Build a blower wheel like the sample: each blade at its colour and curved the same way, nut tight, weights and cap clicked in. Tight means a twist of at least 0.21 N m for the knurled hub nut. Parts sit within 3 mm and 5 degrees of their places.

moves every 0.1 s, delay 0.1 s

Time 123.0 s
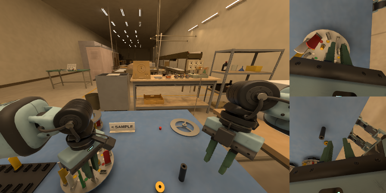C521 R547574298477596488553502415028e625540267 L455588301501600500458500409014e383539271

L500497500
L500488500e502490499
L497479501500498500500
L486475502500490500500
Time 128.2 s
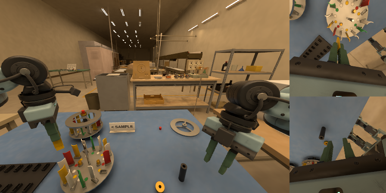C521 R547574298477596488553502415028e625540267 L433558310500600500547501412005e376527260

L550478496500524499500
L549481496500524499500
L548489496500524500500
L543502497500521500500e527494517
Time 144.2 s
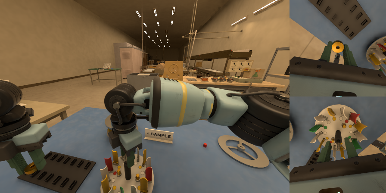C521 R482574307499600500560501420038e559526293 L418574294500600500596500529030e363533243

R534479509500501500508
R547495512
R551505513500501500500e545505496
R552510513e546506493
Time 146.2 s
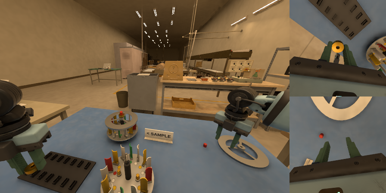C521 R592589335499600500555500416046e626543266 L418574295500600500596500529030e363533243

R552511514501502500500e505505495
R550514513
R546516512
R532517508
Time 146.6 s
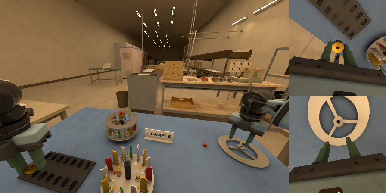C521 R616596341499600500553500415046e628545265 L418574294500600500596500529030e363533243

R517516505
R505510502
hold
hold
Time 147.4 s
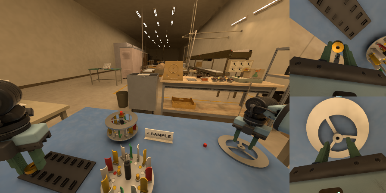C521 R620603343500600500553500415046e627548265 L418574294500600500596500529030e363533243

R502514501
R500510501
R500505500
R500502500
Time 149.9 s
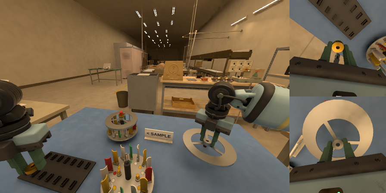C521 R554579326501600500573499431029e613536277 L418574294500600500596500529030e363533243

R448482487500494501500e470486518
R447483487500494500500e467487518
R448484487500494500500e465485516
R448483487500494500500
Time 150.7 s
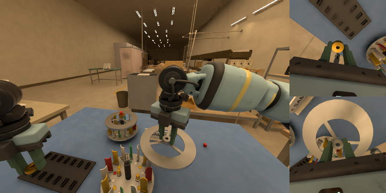C521 R508565314501600500583499445029e580525290 L418574294500600500596500529030e363533243

R448484487500494501500e453487503
R449491488500494500500e453491501
R453499488501495500500e458496500
R469509492501497501500e474502501
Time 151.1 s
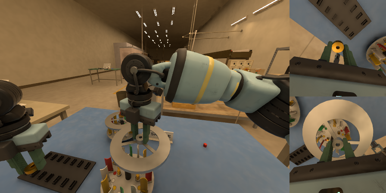C521 R486562308501600500588499452029e560521291 L418574294500600500596500529030e363533243

R486515497500498501500e490506502
R497512500
hold
hold
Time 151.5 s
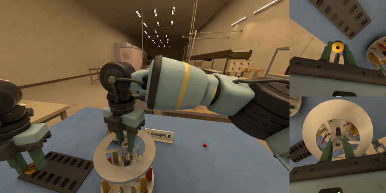C521 R482566307500600500589500454029e557523291 L418574294500600500596500529030e363533242

hold
R500504498
R500508497
R501508498
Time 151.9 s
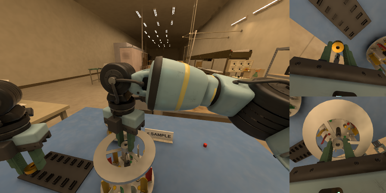C521 R482567307500600500589500454029e557524292 L418574294500600500596500529030e363533243

R501506499
R500507500
R499508500
R500505500
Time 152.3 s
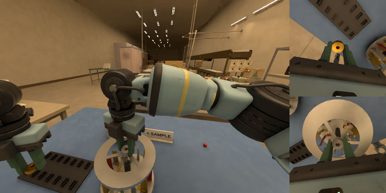C521 R482570307500600500589500454029e558525293 L418574294500600500596500529030e363533243

hold
hold
R500499500
R500501500
R500509500
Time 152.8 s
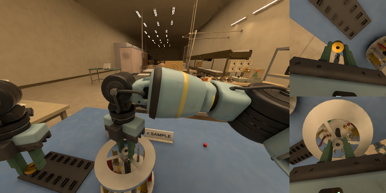C521 R482572306500600500589500454029e558526293 L418574294500600500596500529030e363533243

R500517501
R500518501
R500515500
R500511500
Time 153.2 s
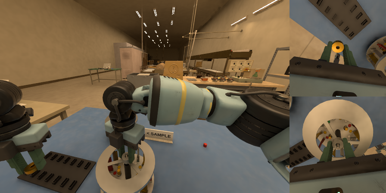C521 R482579306500600500589500454029e558529294 L418574294500600500596500529030e363533243

R500507501
R500504501
hold
hold
R500501501501500500517
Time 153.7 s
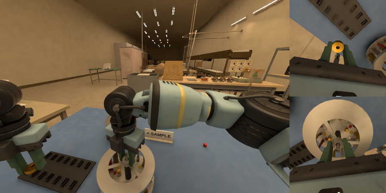C521 R482581307500600500589500454029e559530294 L418574294500600500596500529030e363533243

hold
R500501500500500500500
hold
R500494499
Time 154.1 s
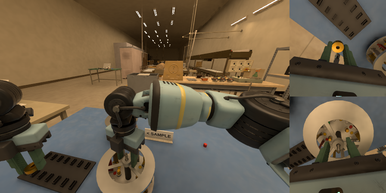C521 R482581307500600501589501454046e559530294 L418574294500600500596500529030e363533243

R500483500
R506473502 L505499501500498500500
R516468506 L515497503500495500500
R529477512500500500486e524489496 L529494505500492500500
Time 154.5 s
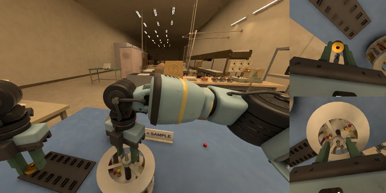C521 R485571308500600501589501454046e561526293 L421573295500600500595500532030e365532245

R542496518e536500498 L542492508500488500500
R550511521e543508498 L550491510500485500500
R552516521 L553490510500483500500
R551515521 L553490510501483500500
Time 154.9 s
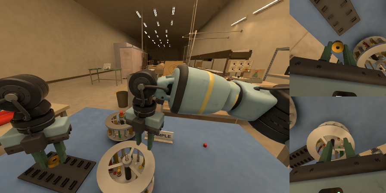C521 R502572315500600501589501454032e578528292 L438570298500600499587501549030e376524258

R550515521 L552490509501484500500e540478527
R551515521 L552490509500484500500e542480525
R551514521 L552490509500484500500e544482522
R550515521 L551493510501484500500e545484519
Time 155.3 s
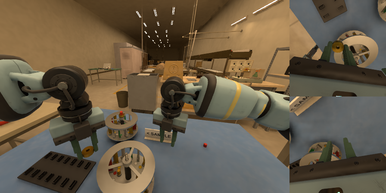C521 R524578325500600501589500454032e595534288 L461566302499600500573501569030e395515269

R551515521500501500500 L551495510501484500500
R551515521 L542500507500487499500
R551516521 L526508504500492499500
R549515521e520507488 L511510502501496500500
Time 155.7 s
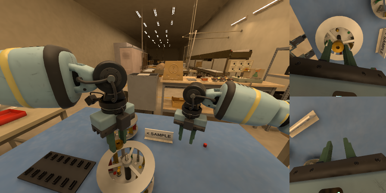C521 R546585334500600500588500453032e606539283 L480565306499600500556501583030e410512275

R549514522
R549515521 L500501500500500500500
R547520519
R537522515
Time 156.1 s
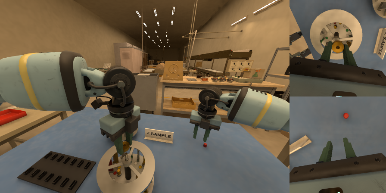C521 R568592343500600500588500453032e613543279 L482567306499600500555500584030e411512276

R522521509
R509515504
R503507502
hold
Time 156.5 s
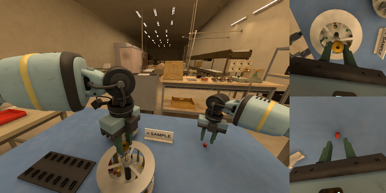C521 R577600347500600500588500453032e614546279 L482567306499600500555500584030e411512276

hold
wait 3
L500499499
hold
hold
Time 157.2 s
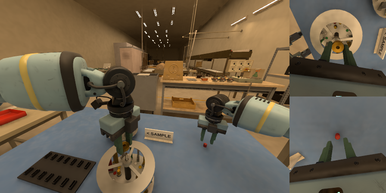C521 R577600347501600500588500453032e614546279 L482567306499600500555500584030e411512276

hold
L503500496
L505500493
L504499495500500501500
L502499498
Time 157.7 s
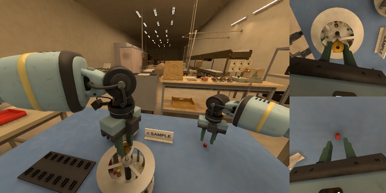C521 R577600347501600500588500453032e614546279 L483567304499600500555500584030e412512276

hold
hold
L499505500500500499500
L499509500
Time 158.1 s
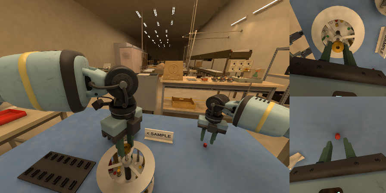C521 R577600347501600500588500453032e614546279 L483567304498600500555501584030e412512276

L500509500
L500507501
L500508500
L500509500
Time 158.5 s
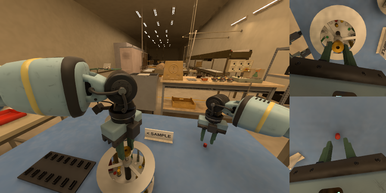C521 R577600347501600500588500453032e614546279 L483571304499600500555500584030e411514277

L500506500
hold
hold
L500504500
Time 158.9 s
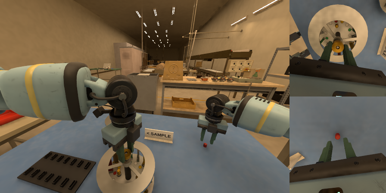C521 R577600347501600500588500453032e614546279 L483573304499600500555500584030e411514277

L500508500
L500508500
L500506500500503500500
L500503500500522500500
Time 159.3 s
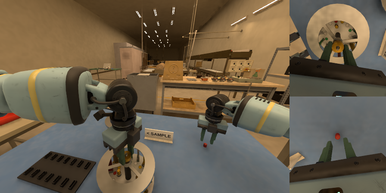C521 R577600347501600500588500453032e614546279 L483576304499600500556500583030e411516278

L500502500500542500500
L500503500500552500500e497510504
L500503500500553500500
R500500500 L500503500499553500500
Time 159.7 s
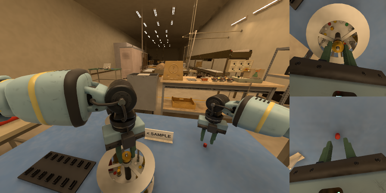C521 R577600347501600500588500453032e614546279 L483576304500600501596500529030e410520280

L500503500499554500500
L500503500500554500500
L501503500500554500500
L501503500499554500500e500511504
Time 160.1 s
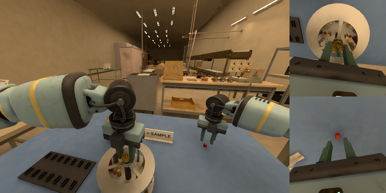C521 R577600347501600500588499453032e614546279 L483576304500600501582500443030e409526282

L501503500499554500500
L501503500500554500500
L501503500499554500500
L501503500499554500500e500510503
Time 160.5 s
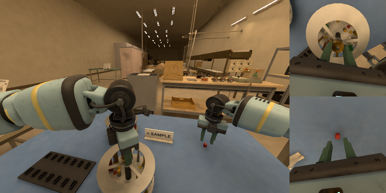C521 R577600347501600500588499453032e614546279 L483576304500600501517501401030e409530283

L501503499499553499500
L501503499499554499500
L501503499499554500500
R500500500 L501503498499554500500e503508503
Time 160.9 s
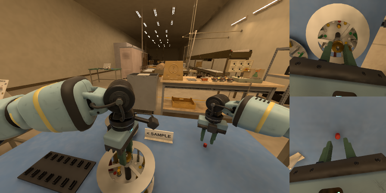C521 R577600347501600500588499453032e614546279 L483576304500600500441501419030e409534284

L501503498499554500500
L501503498499553500500
L501503498498554500500
L501503498498554500500e500500500
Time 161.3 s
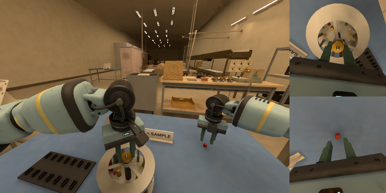C521 R577600347501600500588499453032e614546279 L483576304500600500401500485030e410537285

L501503498499554500500e501494499
L500503498499554500500
L500503498499554500500
L500503498499554501500e501508502
